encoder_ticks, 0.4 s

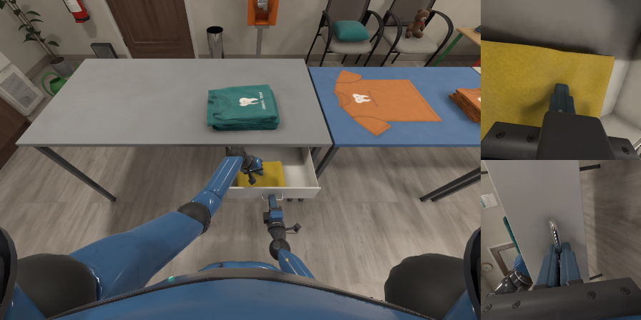R joints -27 -24 91 -105 -27 24, 442 -140 695, 97 1 -24, -24 0 -97, 8. L joints -23 29 52 28 -62 14, 586 -99 678, 15 -51 -85, -4 -86 51, 0. Torso joints 591. Base. Head 0 56. Camera 101 0 1505, 56 0 -83, 0 -100 0
1738,1775,3079,848,1740,2323,8,1786,2374,2641,2365,1342,2207,0,591,0,0,2048,2048,2685

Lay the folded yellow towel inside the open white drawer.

1738,1774,3082,848,1738,2326,3,1779,2372,2670,2332,1309,2237,17,591,0,0,2048,2047,2686
